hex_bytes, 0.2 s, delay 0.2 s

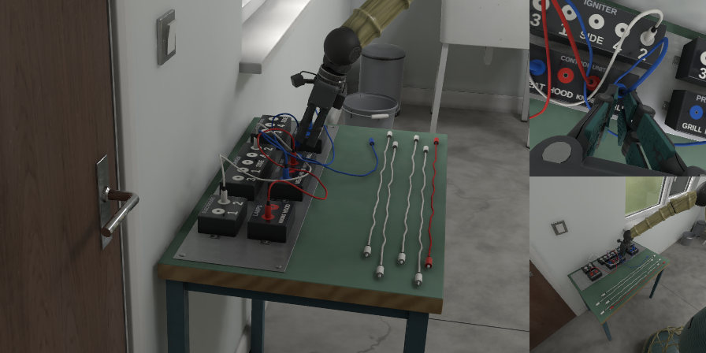R 116 705 1852, -30 95 6, 21 0 98, 12. Camera 802, 1 40 92, 100 -2 0

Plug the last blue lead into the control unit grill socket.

7D980786C800800800FFF
